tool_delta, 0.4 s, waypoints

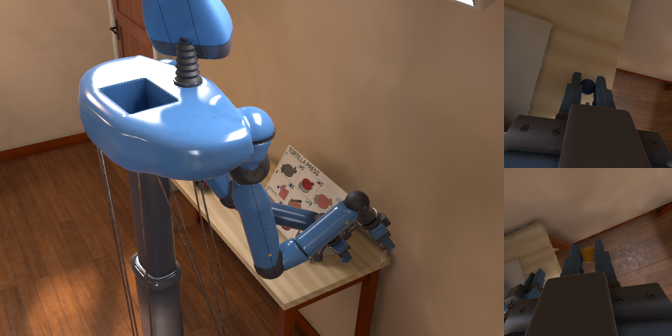R 446 1129 1422, 55 82 17, 29 0 -96, 21. L 351 1326 1594, 47 84 26, 55 -5 -83, 21. Base. Camera 1375, 0 51 86, 100 -1 0

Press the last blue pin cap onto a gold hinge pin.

R483499488500500500479 L474510445489474454479 B500500500
